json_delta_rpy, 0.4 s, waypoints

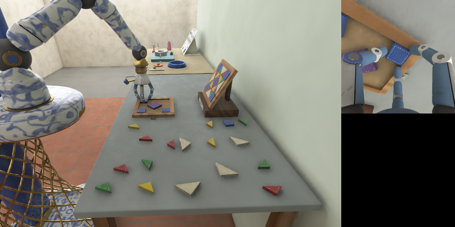R 442 326 34, 0 0 -100, -3 100 0, 49, tips 0 -32 146, 29 16 147, -29 16 147. Base. Camera 592 -646 470, 0 87 -49, 100 -1 -1

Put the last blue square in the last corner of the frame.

{"arm": {"position": {"x": 0.3, "y": -0.3, "z": -0.1}, "grip": 0.39, "thumb": {"thumb_x": 0.0, "thumb_y": -4.0, "thumb_z": 0.0}, "index": {"index_x": 2.3, "index_y": 1.5, "index_z": -0.1}, "middle": {"middle_x": -2.2, "middle_y": 1.5, "middle_z": 0.0}}, "base": {"forward": 0.0, "left": -0.1, "turn_left": 0.0}}
